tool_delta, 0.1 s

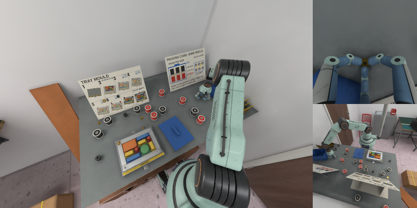R 396 696 613, 0 100 0, -70 0 71, 16, tips 0 -16 132, 14 8 132, -14 8 132. Base. Head -25 52. Camera 1521, 0 79 62, 100 0 0

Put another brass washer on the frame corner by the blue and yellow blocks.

R516509475500500490485t500502499i497498498m504498498 E500499
